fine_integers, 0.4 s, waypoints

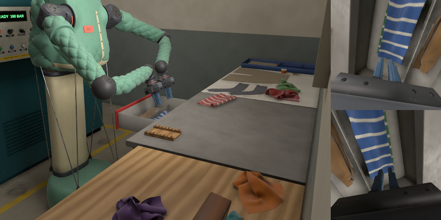R 522 159 801, 38 3 -93, 92 5 38, 14. L 513 315 801, 38 -7 -92, -93 -6 -37, 14. Base. Camera 1506 -1450 1393, -48 82 -32, 86 51 2
52204,15850,80051,19554,20733,4103,1436,51333,31526,80115,-20839,19952,-4799,1383,0,0,0

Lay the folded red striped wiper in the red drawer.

56218,19262,83630,20440,20706,3190,1436,56022,34872,83643,-20808,20700,-3634,1383,9,3,2
